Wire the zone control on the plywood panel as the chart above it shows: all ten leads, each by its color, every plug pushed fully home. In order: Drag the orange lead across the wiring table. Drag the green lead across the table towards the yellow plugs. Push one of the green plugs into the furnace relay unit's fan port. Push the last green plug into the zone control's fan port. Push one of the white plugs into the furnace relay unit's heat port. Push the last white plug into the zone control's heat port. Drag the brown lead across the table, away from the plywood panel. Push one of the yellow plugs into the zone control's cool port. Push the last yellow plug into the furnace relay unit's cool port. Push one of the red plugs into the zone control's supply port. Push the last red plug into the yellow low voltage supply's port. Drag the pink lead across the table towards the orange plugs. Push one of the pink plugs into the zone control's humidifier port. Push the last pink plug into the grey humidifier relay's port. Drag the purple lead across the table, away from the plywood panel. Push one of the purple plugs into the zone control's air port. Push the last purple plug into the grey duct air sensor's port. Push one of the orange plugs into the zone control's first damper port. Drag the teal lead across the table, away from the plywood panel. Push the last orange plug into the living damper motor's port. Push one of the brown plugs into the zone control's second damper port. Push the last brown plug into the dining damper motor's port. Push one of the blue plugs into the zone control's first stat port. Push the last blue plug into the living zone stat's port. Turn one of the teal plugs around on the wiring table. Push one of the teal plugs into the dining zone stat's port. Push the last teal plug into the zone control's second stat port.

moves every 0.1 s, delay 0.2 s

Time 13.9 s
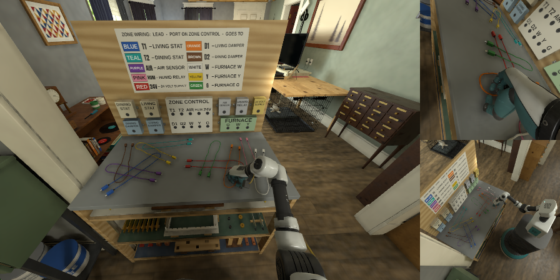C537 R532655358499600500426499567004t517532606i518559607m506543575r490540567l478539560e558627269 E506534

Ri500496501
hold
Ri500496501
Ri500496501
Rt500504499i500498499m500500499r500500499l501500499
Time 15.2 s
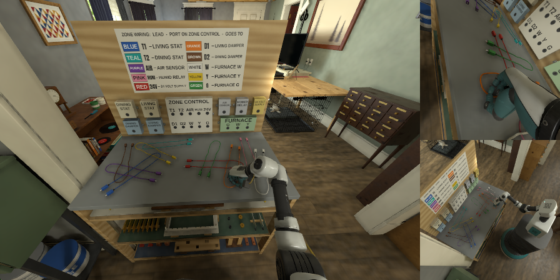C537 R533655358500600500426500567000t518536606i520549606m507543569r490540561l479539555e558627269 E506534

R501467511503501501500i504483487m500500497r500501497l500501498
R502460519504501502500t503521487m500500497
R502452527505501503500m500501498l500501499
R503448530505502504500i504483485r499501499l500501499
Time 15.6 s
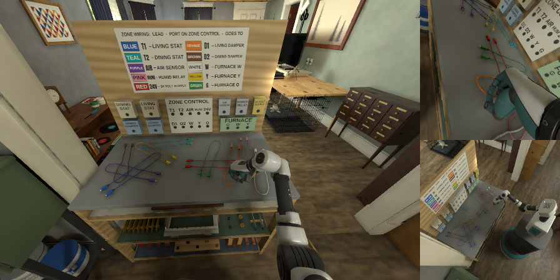C537 R533646360499600502426498568000t517536607i520548607m507543565r490540558l479540553e559625271 E506534

R502447530505502504500t503522486m500501499
R502445529506502503500r500501499l500501499
R502445526506502503500r500502499
R502443524507502504500
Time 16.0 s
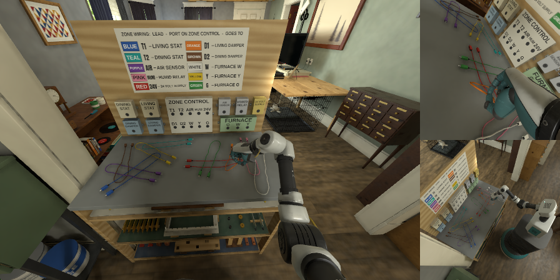C538 R534627372494599508428490569000t517537608i520549608m507545563r490541557l478541551e561615282 E506534

R501441520507502504500
R501440516506501504500
R500439511506501504500
R500438508506501505500
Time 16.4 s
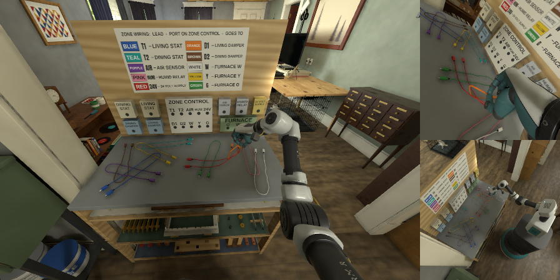C538 R535606381490598517430481569000t517537608i520549608m507545563r490543556l478541551e562603291 E506534

R499438503506501505500
R498436500506501505500
R497437495505500505500
R497438491505500505500
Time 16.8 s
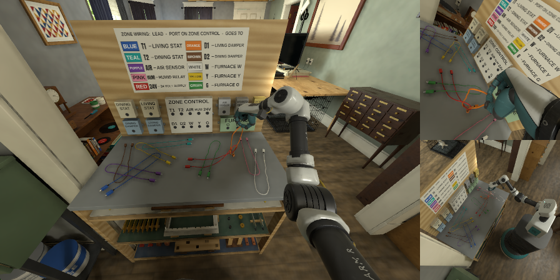C538 R535583385484596524433471568000t517537608i520549608m507545563r490543556l478541551e564592297 E506534

R497439488505500505500
R497438487505500505500
R497439486504500506500
R496438485505500506500
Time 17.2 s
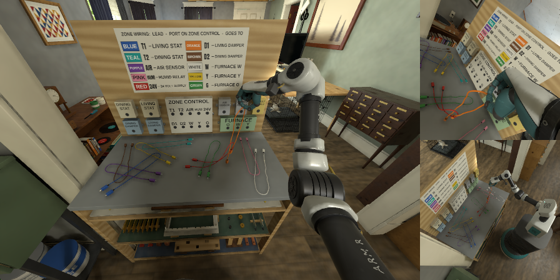C538 R534560382477593530435462566000t517537608i520549608m507545563r490543556l478541551e565581300 E506534

R495440485505501506500
R493439485505501505500
R493444487505501505500
R492451489504501505500
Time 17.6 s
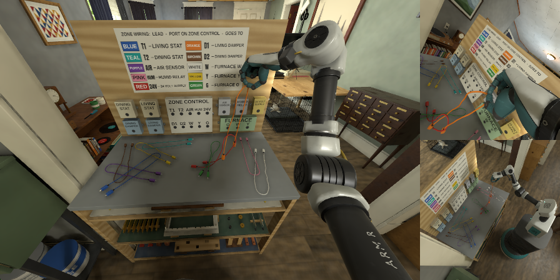C538 R533537377471588536439454564000t517537608i520549608m507545563r490543556l478541551e567570302 E506534

R494466493503501504500
R496481496
hold
hold
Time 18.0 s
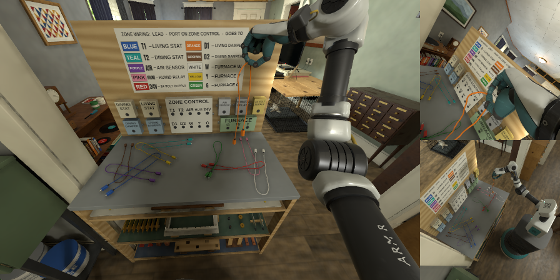C538 R531520374466585541442447562000t517537608i520549608m507545563r490543556l478541551e566560303 E506534

hold
hold
hold
R498499498
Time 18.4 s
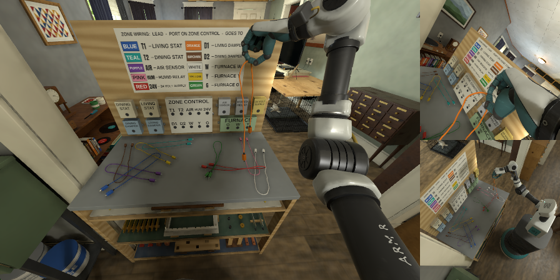C538 R531520374466585541443447562000t517537608i520549608m507545563r490543556l478541551e566559303 E506534

hold
hold
hold
hold
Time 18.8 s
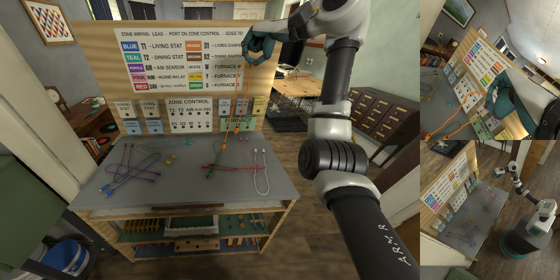C538 R531520374466585541443447562000t517537608i520549608m507545563r490543556l478541551e566559303 E506534

hold
hold
hold
hold
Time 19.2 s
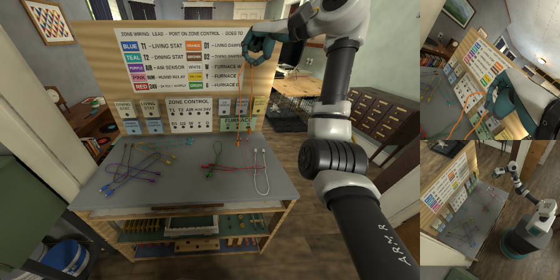C538 R531520374466585541442447562000t517537608i520549608m507545563r490543556l478541551e566559303 E506534

hold
hold
hold
hold
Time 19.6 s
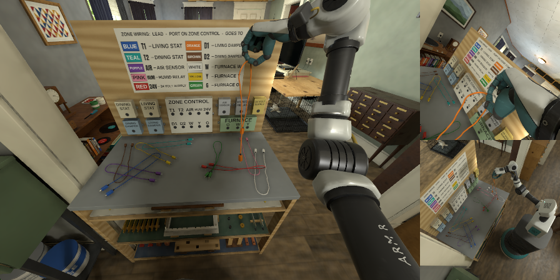C538 R531520374466585541442447562000t517537608i520549608m507545563r490543556l478541551e566559303 E506534

hold
hold
hold
hold
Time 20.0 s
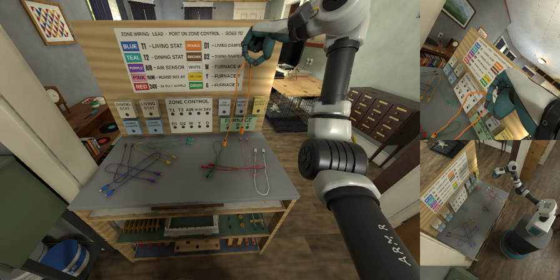C538 R531520374466585541442447562000t517537608i520549608m507545563r490543556l478541551e566559303 E506534

hold
hold
hold
hold
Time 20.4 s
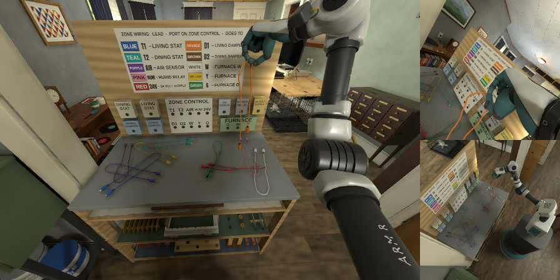C538 R531520374466585541442447562000t517537608i520549608m507545563r490543556l478541551e566559303 E506534

hold
hold
hold
hold
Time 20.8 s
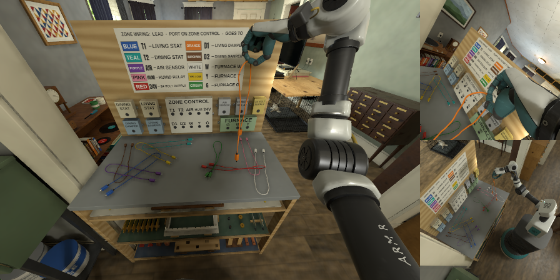C538 R531520374466585541442447562000t517537608i520549608m507545563r490543556l478541551e566559303 E506534

hold
hold
hold
hold
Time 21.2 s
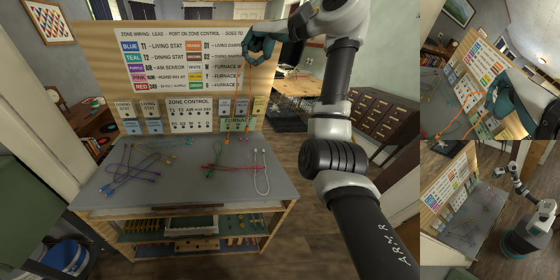C538 R531520374466585541442447562000t517537608i520549608m507545563r490543556l478541551e566559303 E506534

hold
hold
hold
hold
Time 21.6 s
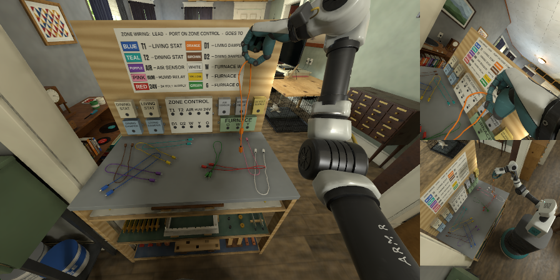C538 R531520374466585541442447562000t517537608i520549608m507545563r490543556l478541551e566559303 E506534

hold
hold
hold
hold
